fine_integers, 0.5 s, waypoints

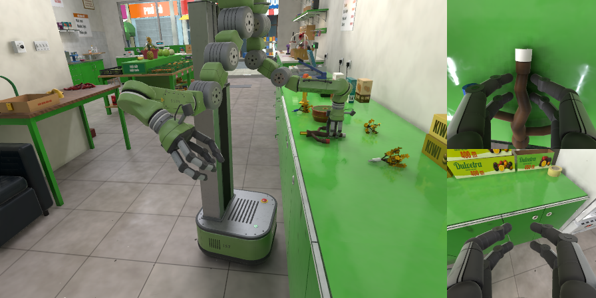R 175 -770 241, 79 -11 -60, -11 -99 3, 30, tips 18 -23 147, 18 22 147, -18 23 146, -18 -23 146. L 503 145 18, -5 9 -99, 17 -98 -10, 28, tips 18 22 147, 18 -22 146, -18 -22 146, -18 22 146. Base. Camera 397 -1281 523, -32 86 -39, 94 32 -5
17513,-77016,24067,27420,-1233,13593,2959,1843,-2314,14674,1842,2245,14658,-1842,2281,14640,-1842,-2280,14640,50281,14508,1770,-30373,-2682,718,2834,1842,2221,14667,1842,-2214,14644,-1842,-2213,14644,-1842,2227,14648,0,0,0

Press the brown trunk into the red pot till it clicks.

17503,-76996,24078,27405,-1226,13601,3001,1843,-2255,14617,1842,2280,14667,-1842,2307,14624,-1842,-2307,14624,50255,14641,1700,-30372,-2676,850,1643,1842,1250,14661,1842,-1950,14666,-1842,-1845,14666,-1842,1950,14590,-16,16,1
